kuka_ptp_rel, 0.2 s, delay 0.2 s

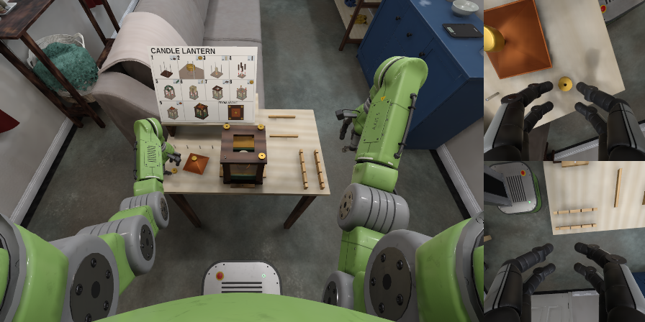R joints 20 -9 88 36 116 153 101, 494 -349 1092, 0 0 -100, 100 -8 0, 32, tips 18 -24 147, 18 24 147, -18 23 146, -18 -23 146. L joints 14 26 1 63 146 108 101, 551 313 833, 0 -1 -100, -87 50 0, 35, tips 19 25 146, 18 -25 147, -18 -26 147, -18 26 146. Torso joints 828. Base. Camera 101 -1 1658, 50 0 -87, 0 -100 0

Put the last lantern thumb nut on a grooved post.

R: GRIP(31.9)
L: PTP_REL {A1 0.03, A2 0.04, A3 0.00, A4 -0.08, A5 0.04, A6 -0.05, A7 0.00}
L: GRIP(34.6)
